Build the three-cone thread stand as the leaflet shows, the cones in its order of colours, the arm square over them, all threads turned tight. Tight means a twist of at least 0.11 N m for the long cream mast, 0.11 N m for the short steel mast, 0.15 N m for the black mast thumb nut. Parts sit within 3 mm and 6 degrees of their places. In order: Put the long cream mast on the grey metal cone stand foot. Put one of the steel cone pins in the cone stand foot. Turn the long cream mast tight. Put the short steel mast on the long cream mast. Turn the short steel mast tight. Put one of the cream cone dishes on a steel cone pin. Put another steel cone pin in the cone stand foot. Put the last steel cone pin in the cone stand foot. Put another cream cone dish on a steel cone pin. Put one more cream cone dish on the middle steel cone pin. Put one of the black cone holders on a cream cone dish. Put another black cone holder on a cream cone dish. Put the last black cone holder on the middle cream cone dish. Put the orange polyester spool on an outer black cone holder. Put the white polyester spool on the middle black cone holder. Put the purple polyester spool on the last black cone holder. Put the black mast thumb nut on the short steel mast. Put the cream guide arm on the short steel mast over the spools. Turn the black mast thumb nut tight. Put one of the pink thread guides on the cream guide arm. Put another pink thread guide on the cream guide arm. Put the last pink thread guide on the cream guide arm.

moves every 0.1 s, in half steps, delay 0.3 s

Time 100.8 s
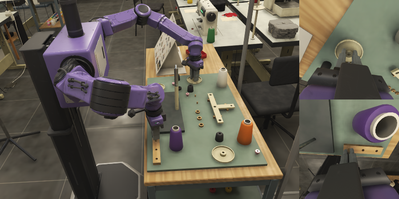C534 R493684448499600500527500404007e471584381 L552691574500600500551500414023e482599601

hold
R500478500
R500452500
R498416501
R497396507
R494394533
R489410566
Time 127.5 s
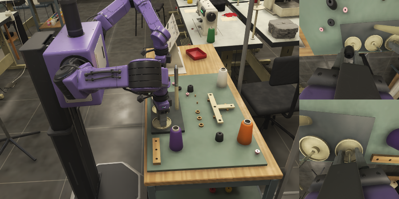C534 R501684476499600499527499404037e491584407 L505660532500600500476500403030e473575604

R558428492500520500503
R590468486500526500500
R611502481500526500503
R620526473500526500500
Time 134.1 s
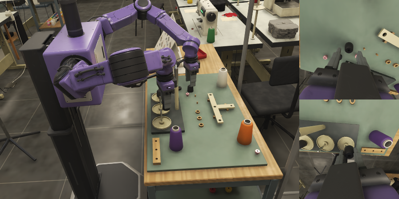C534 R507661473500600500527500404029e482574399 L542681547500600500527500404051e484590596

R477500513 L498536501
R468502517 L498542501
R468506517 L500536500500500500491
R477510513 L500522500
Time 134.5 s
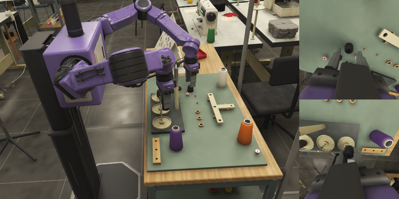C534 R505661474500600500527500404029e483573400 L542683547500600500527500404051e485591595

R487514506502498499500 L499510498500500500460
R496516501 L500502500500500500460
R499516498 L500500500500500500490
R502516499 L500500500500500500490
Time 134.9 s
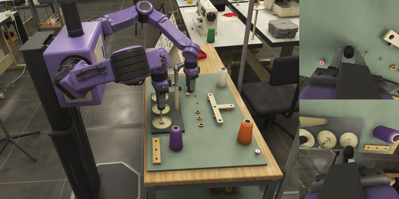C534 R501662476500600500527500404029e484574401 L542688547500600500527500404029e485594594

R500514500 L500500500499500498490
hold
R500504500
hold
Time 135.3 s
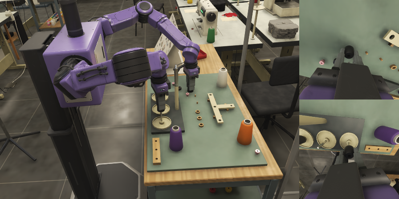C534 R501665476500600500528500404029e485575401 L542688547500600500527500404029e485594595

hold
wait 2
R500520500
R500544500
R500566500
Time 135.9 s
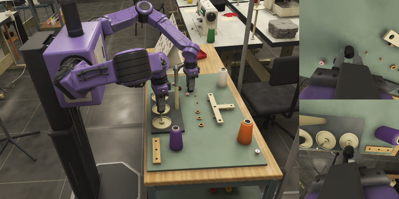C534 R501666476500600500528500404029e485575401 L542688547500600500527500404029e485594595

R500570500
R500558500
R500540500
R500520500
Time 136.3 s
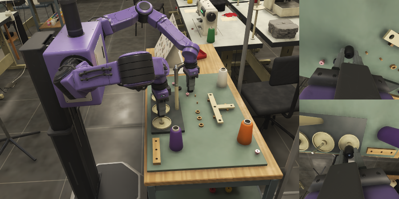C534 R501675476500600500528500404029e488579404 L542688547500600500527500404029e485594595

R498510501500500500516 L500498500
L500480500
L495460496500504500500
L471440486500514500500
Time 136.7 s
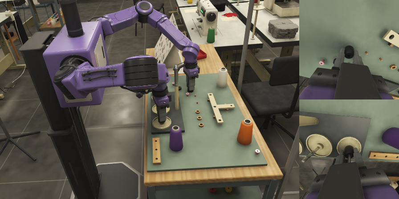C534 R501681476500600500528500404045e490582405 L542688547500600500527500404029e485594595

R499494498 L443432474501524502500
R499476498 L417436458501530502500
R502452499500502500504 L405446447501530502500
R512424496501508497500 L401456435500530500500
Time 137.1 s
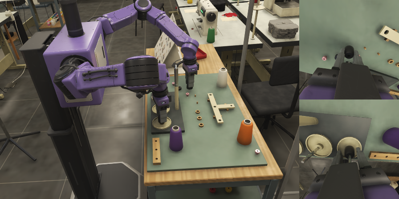C534 R501680476500600500528500404045e490582405 L537678545501600500518500402029e483588597

R529408490499516496507 L406458427500530500500
R563426478501524494500 L413458417498530501500
R595456466500530493506 L420458412499530503500
R619484457502532492500 L430460405499530503500
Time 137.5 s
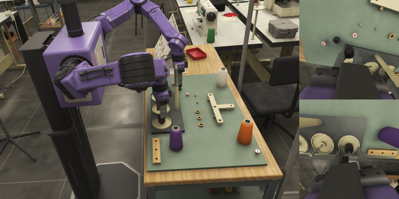C534 R503669475502600500524500403056e486576402 L522671535501600500502500400029e479581599

R625494452502532492506 L441462404501530502500
R625498452502530492500 L455470417500524500500
R625498452499530491505 L467476438500516500500
R626496454499530491500 L483486465498508501500
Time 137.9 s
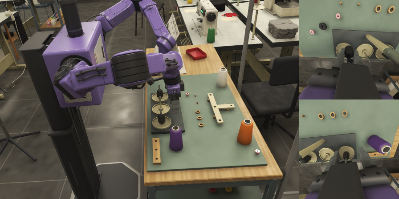C534 R521663469506600500505500400068e484576399 L509663518500600500483500401029e482576591

R626496454498532490500 L494494487498504501500
R626496454498532490500
R626496454498532490500
R626496454499530491500 L500500500
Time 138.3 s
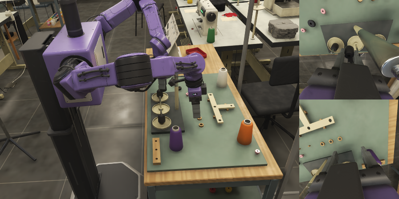C534 R543663460510599499486500401073e486578402 L505660510500600500476500403029e484574585

R625496452497530492503
R623496453496530491500
R620496456496530491500
R600498465496524491500
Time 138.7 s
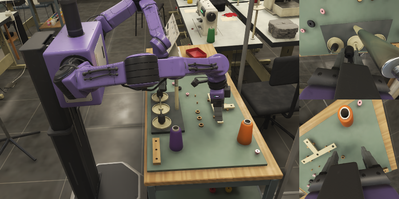C534 R566662452514599495467500406076e492583409 L505660510500600500476500403029e484574586

R574498473497518492500
R541500486
hold
hold
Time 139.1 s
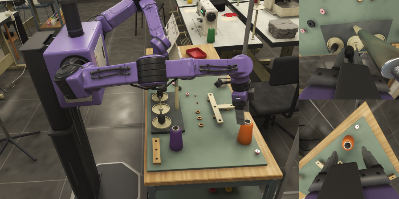C534 R584661445517598491453500412076e497590421 L505660510500600500476500403029e484574586

hold
R500518500 L493500490
R502536499 L488500479
R502560499 L481500465
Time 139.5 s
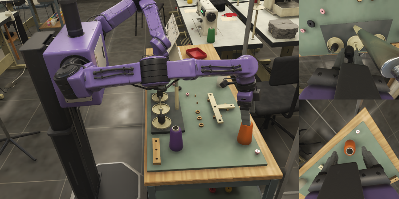C534 R586661444518598490451500413076e498592423 L505660510500600500476500403029e484574586

R502570499 L479500459
R500574500 L481504465
R500566500 L486508476
R498548501500500500500 L492512488
